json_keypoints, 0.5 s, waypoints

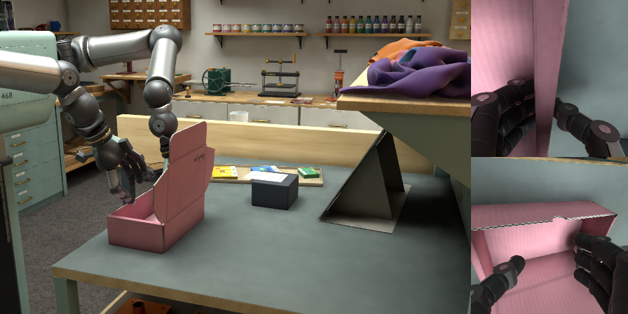R 536 -61 971, 24 42 -88, -24 90 36, 56, tips 0 -37 145, 23 36 147, 0 36 147, -23 36 147. L 607 93 881, 31 3 -95, -5 100 1, 4, tips 0 6 143, 23 -16 145, 0 -15 146, -23 -15 146. Base. Camera 1223 -973 1352, -40 88 -26, 91 41 0
{"right": {"points": [507.7, -110.4, 1076.8, 545.3, -94.7, 957.6, 526.9, -26.3, 985.1], "thumb": [0.0, -37.5, 144.8], "index": [23.0, 36.0, 146.7], "middle": [0.0, 36.2, 146.7], "ring": [-23.0, 35.9, 147.0]}, "left": {"points": [569.8, 89.2, 995.1, 606.2, 104.5, 881.2, 607.3, 80.8, 880.8], "thumb": [0.0, 6.2, 142.8], "index": [23.0, -15.8, 144.8], "middle": [0.0, -15.3, 145.9], "ring": [-23.0, -14.7, 146.2]}, "base": [0.0, 0.0, 0.000]}

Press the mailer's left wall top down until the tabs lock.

{"right": {"points": [477.0, -121.0, 1045.1, 523.6, -32.0, 969.2, 478.9, 2.6, 1020.8], "thumb": [0.0, -38.0, 145.0], "index": [23.0, 36.4, 146.8], "middle": [0.0, 36.5, 146.8], "ring": [-23.0, 36.4, 147.2]}, "left": {"points": [570.2, 89.0, 995.1, 606.3, 102.5, 881.0, 607.3, 82.5, 880.7], "thumb": [0.0, -10.9, 132.9], "index": [23.0, -4.8, 139.8], "middle": [0.0, -3.6, 141.6], "ring": [-23.0, -1.0, 140.9]}, "base": [0.0, 0.1, 0.000]}
